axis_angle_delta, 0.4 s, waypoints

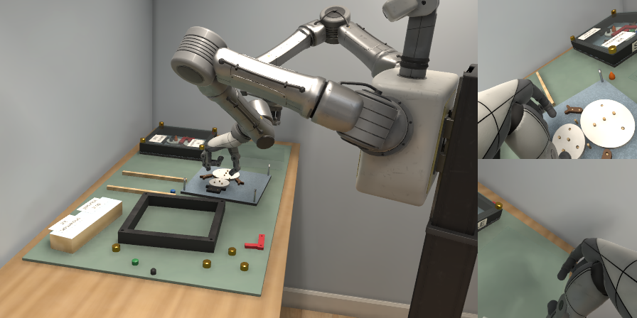R 538 -265 120, 0 0 -100, 27 -96 0, 21, tips 15 25 122, 17 77 124, 7 47 80, -11 44 71. L 560 10 64, 5 -13 -99, -97 -23 -2, 38, tips 13 -13 128, 16 -88 128, 7 -47 80, -11 -43 71. Base. Camera -131 1250 635, 42 -84 -35, -88 -47 6

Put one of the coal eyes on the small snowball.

right position: 0.0 0.0 0.0; gripper: 2.1; thumb: 0.0 0.0 0.0; index: 0.0 0.0 0.0; middle: 0.0 0.0 0.0; ring: 0.0 0.0 0.0
left position: -0.8 3.4 1.2; rotation: 0.04 0.02 -1.00 3.3; gripper: 2.1; thumb: 0.2 -1.2 -0.5; index: 0.1 1.3 -0.5; middle: 0.0 0.0 0.0; ring: 0.0 0.0 0.1
base: 0.0 0.0 0.0
